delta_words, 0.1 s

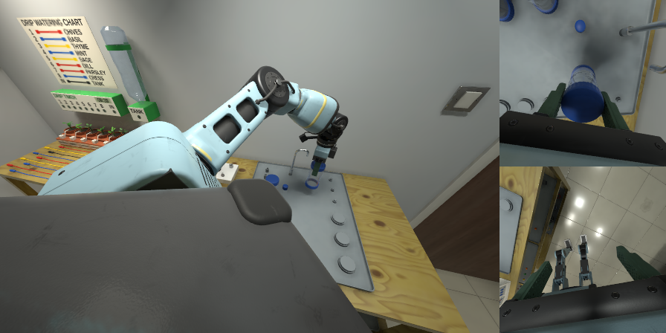R 292 260 -139, 0 100 0, 41 0 -91, 110. L 283 452 538, 0 100 0, 52 0 86, 57. Base. Head 66 39. Camera 608, 0 63 77, 100 0 0

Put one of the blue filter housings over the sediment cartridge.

R right 0 L right 0 close 8 B499501500
